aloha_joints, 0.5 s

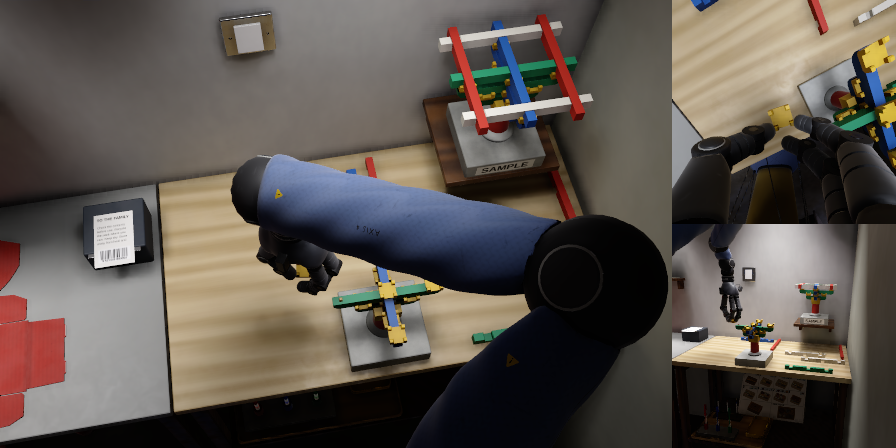R joints 133 22 -124 121 -59 25 -82, 631 -64 202, 1 -4 -100, -7 -100 4, 15, tips 0 -23 176, 15 22 178, -15 8 176. Torso joints 574. Base. Camera 169 -286 1343, 44 15 -88, 30 -95 -1
[2.322, 0.380, -2.167, 2.111, -1.031, 0.442, -1.435, 0.10, 0.000, -0.023, 0.176, 0.015, 0.022, 0.178, -0.015, 0.008, 0.176, 0.574, 0.000, 0.000, 0.000]

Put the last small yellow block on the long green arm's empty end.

[2.403, 0.494, -2.217, 2.204, -1.058, 0.457, -1.619, 0.00, 0.000, -0.020, 0.175, 0.015, 0.017, 0.177, -0.015, 0.008, 0.176, 0.574, 0.000, 0.000, 0.000]
